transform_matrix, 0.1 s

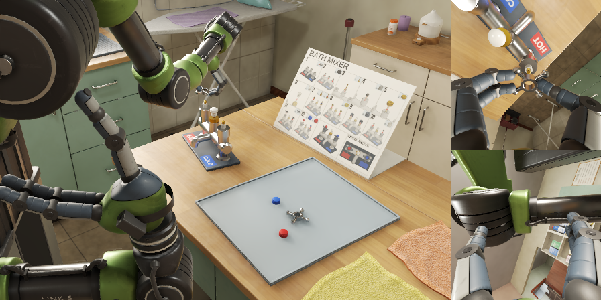R 76 -219 1404, -72 3 69, -69 2 -72, 126, tips 0 -75 146, 12 74 147, -12 74 147. L 312 706 1029, 0 0 -100, -88 47 0, 29, tips 0 24 129, 12 -23 130, -12 -22 130. Base. Camera 220 -660 1666, 10 84 -53, 99 -11 0
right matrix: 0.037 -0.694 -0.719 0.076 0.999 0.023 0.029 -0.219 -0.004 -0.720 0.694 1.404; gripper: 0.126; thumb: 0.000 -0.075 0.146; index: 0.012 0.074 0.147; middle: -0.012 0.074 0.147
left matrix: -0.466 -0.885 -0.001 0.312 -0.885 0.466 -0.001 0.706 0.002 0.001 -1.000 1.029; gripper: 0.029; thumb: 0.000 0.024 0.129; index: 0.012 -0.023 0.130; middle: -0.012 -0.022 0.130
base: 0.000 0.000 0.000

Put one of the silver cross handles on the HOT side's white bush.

right matrix: 0.037 -0.694 -0.719 0.076 0.999 0.023 0.028 -0.219 -0.003 -0.720 0.694 1.404
left matrix: -0.451 -0.893 0.007 0.311 -0.893 0.451 -0.003 0.706 0.000 -0.007 -1.000 1.023; gripper: 0.014; thumb: 0.000 0.019 0.127; index: 0.012 -0.019 0.129; middle: -0.012 -0.019 0.129
